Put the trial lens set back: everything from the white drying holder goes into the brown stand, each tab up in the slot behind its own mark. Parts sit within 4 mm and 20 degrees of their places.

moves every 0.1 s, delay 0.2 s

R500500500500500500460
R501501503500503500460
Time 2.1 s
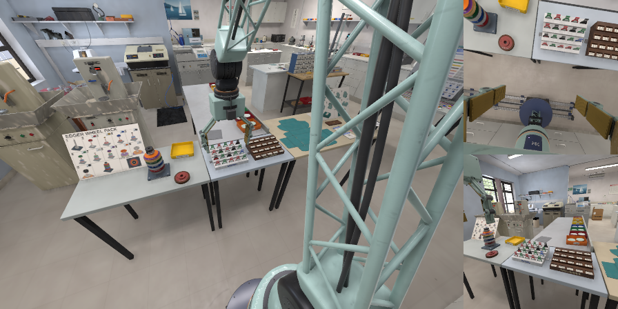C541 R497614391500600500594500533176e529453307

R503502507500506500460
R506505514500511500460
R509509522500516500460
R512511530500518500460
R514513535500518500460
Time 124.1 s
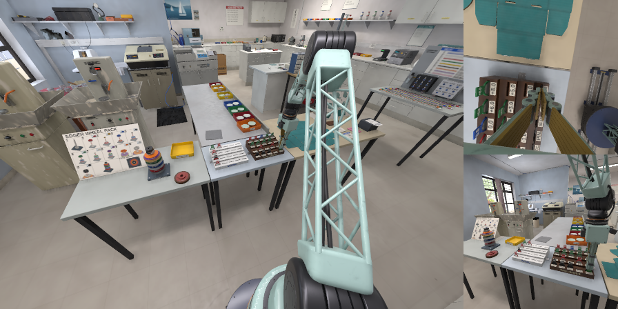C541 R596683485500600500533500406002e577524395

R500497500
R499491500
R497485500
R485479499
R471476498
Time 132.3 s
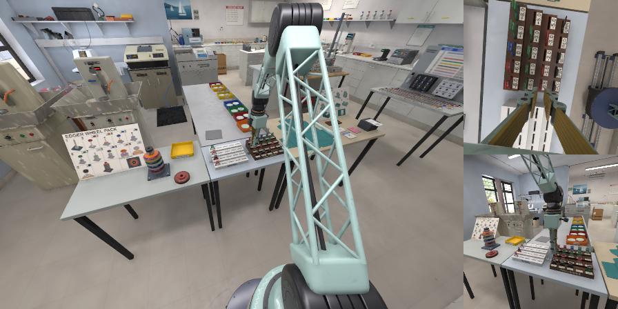C541 R540672476500600501533501406018e543508387

R454500475
R453502476
R453504475
R453505475
R454506476
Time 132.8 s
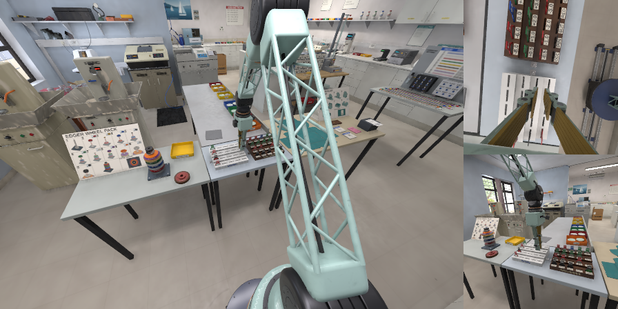C541 R516669463501600501533501406018e528501380

R454506476
R454507476
R456509477
R461512479
R472516485
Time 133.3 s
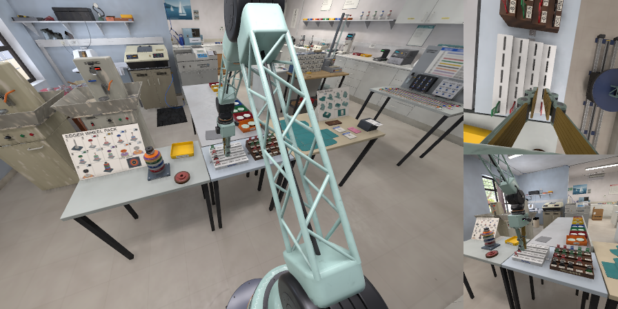C541 R490673450501600501533501406018e512499375

R484519491
R493518496
R498514499
hold
R501502500
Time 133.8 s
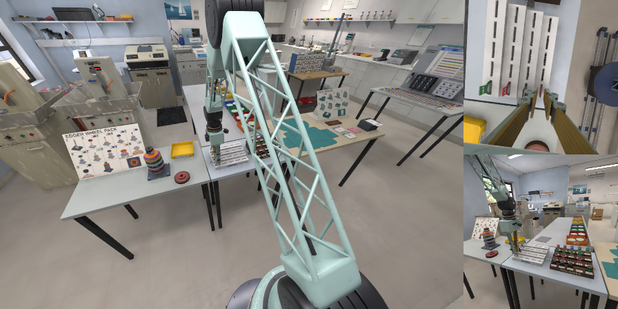C541 R477681442501600500533500406018e502503375

hold
R500500500
R500500500500500500482
hold
hold
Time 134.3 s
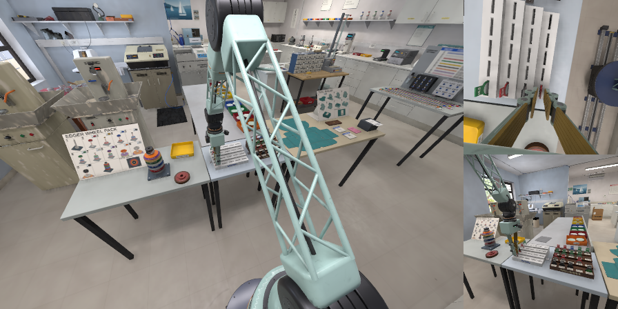C541 R477683442500600500533500406018e502504376

hold
hold
hold
R500498500
R500493501
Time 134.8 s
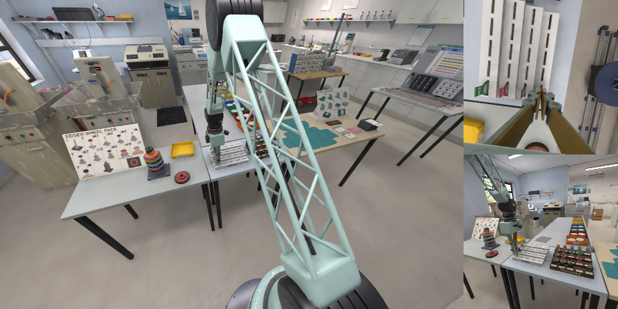C541 R477683442500600500533500406002e502504376

R500485501
R501473500
R504465501
R514464506
R526469512
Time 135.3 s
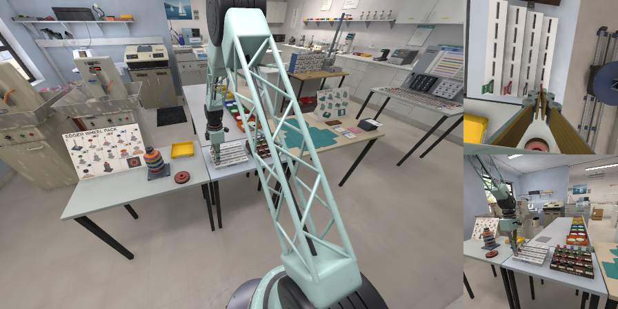C541 R477676442500600500533500406002e504500373

R538481518
R546491521
R550498523
R550499523
R550499523
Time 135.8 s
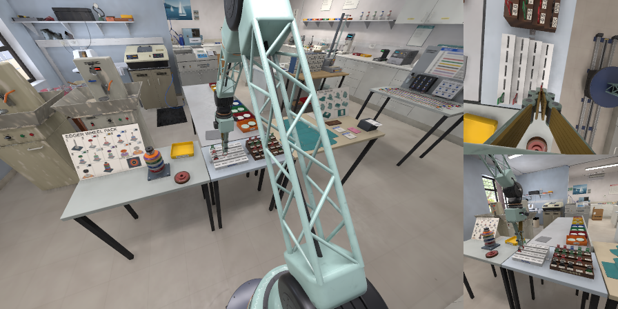C541 R493663450499600500533500406002e516493370

R550499523
R550498523
R550499522
R550499523
R550499523
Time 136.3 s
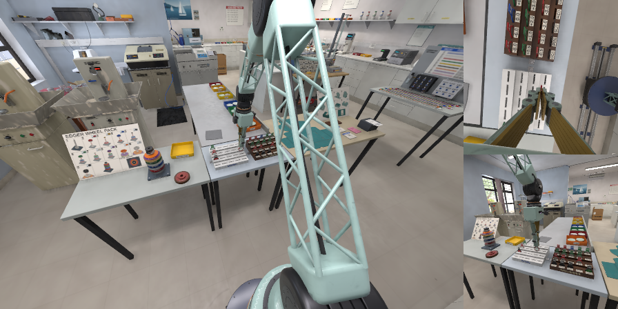C541 R520662462499600499533500406002e532497377

R549499523
R549499523
R549499523
R550499522
R550498523
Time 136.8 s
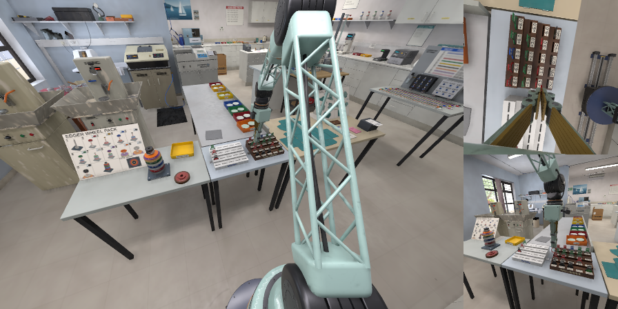C541 R547661475499600499533500406002e548503383

R550499523
R549499523
R548501522
R544509520
R537518517
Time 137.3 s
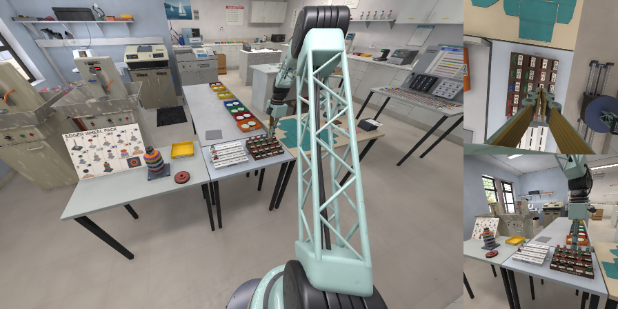C541 R572660486499600499533499406002e564512389

R525526512
R512528506
R504523502
R500514501
R499506500
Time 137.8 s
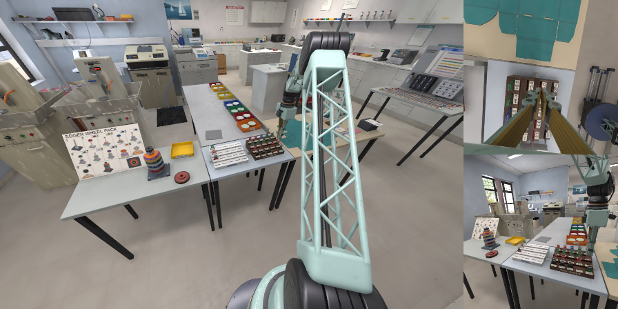C541 R592670495499600499533499406002e574525396

hold
hold
hold
R500504500
R500508500
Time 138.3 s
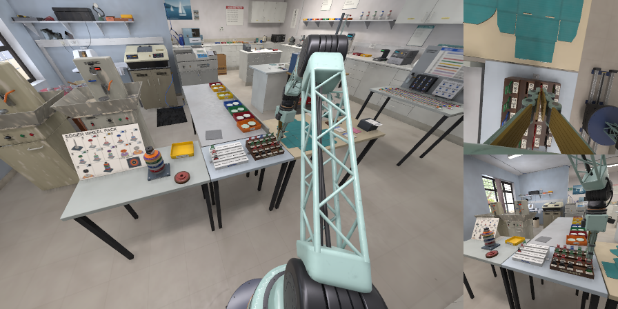C541 R592673495500600500533500406002e573526397

R500512500
R500513500
R500511500
R500507500
R500503500
